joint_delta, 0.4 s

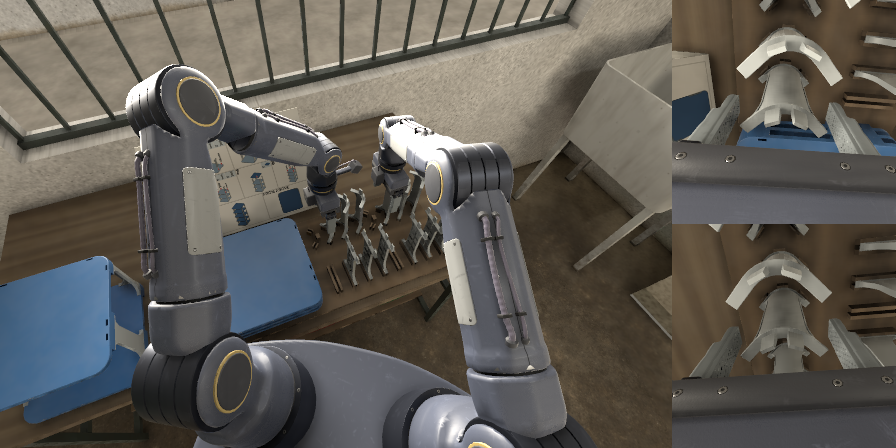R joints -25 78 -18 49 -2 61 77, 615 6 121, 0 0 -100, -83 -56 0, 88. L joints 5 54 12 91 -44 46 -19, 514 155 121, 0 0 -100, -83 -56 0, 88. Torso joints 574. Base. Camera 43 16 834, 53 12 -84, 22 -98 0

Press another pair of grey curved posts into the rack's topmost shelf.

R500501500497500503500442 L501500501499501501498441 B500500500
